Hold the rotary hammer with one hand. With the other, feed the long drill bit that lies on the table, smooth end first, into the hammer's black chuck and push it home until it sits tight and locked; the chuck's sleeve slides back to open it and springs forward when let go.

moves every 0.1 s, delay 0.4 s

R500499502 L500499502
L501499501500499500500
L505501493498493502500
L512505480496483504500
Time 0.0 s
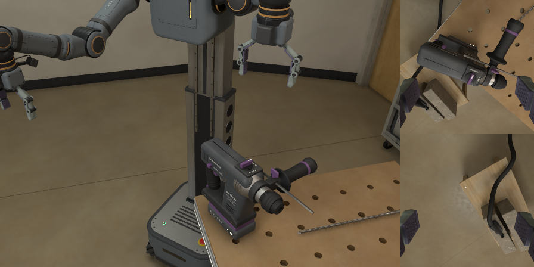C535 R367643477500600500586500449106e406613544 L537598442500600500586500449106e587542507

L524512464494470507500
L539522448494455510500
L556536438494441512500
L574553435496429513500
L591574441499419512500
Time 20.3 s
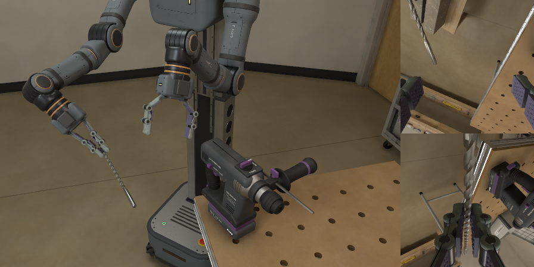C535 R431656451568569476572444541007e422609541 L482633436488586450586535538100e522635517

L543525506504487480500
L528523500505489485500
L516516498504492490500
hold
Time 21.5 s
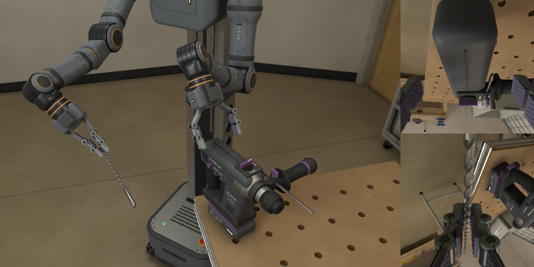C535 R431656452568569476572444541007e422609541 L512642442533581452583500556100e532639527

hold
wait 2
L501501499502500502500
L503504496504500504500
L506509491509500507500
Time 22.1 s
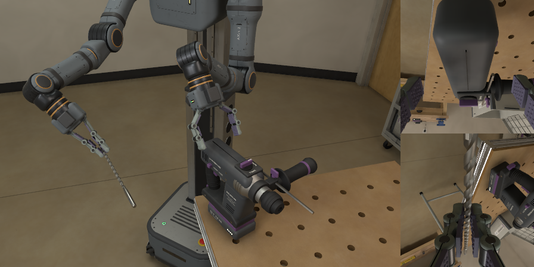C535 R431656451568569476572444540007e422609541 L512642442533581452583500556100e532639527

L509513488513500509500
L510517488515499511500
L510518489516499511500
L508517492515499511500
L506515494514500510500
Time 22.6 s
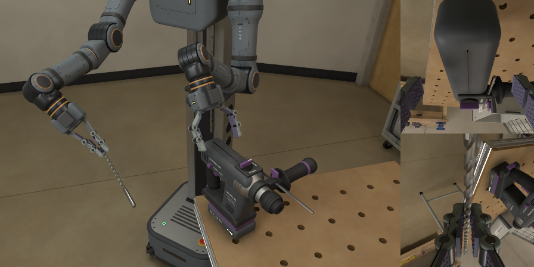C535 R431656452568569476572444541007e422609541 L512644441530584454583500556100e536638523

L505512496512500509500
L504511497510500508500
L503508497507500506500
L503506498505500504500
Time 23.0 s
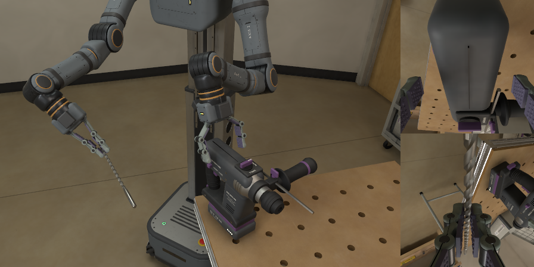C535 R431656451568569476572444540007e422609541 L515649436522592469582500557100e548632512

hold
hold
hold
hold
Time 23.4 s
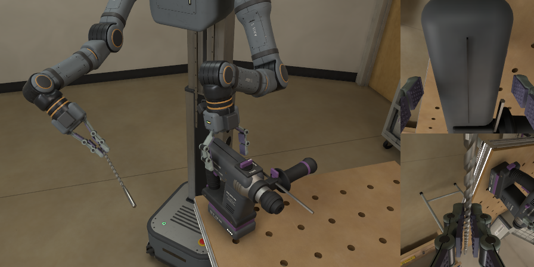C535 R431656451568569476572444540007e422609541 L517653435514597480582500557100e554628507

hold
hold
hold
hold
hold
